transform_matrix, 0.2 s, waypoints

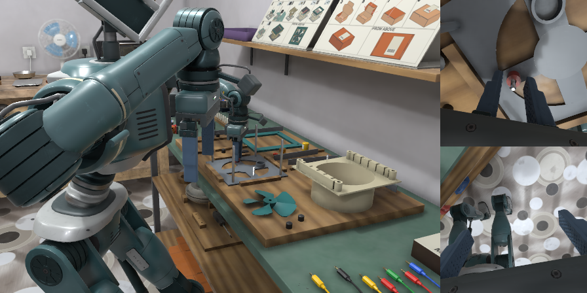R 300 -268 1099, 0 0 -100, 0 -100 0, 110. L 269 423 851, -1 -1 -100, -14 -99 1, 28. Base. Camera 441 -858 1333, -17 93 -33, 98 18 1
right matrix: 1.000 0.000 0.000 0.300 0.000 -1.000 0.000 -0.268 0.000 0.000 -1.000 1.099; gripper: 0.110
left matrix: 0.990 -0.139 -0.009 0.269 -0.139 -0.990 -0.009 0.423 -0.008 0.010 -1.000 0.851; gripper: 0.028
base: 0.000 0.000 0.000

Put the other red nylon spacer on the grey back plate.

right matrix: 1.000 0.000 0.000 0.299 0.000 -1.000 0.001 -0.268 0.000 -0.001 -1.000 1.099
left matrix: 0.995 -0.095 -0.009 0.271 -0.095 -0.995 -0.009 0.424 -0.008 0.010 -1.000 0.881
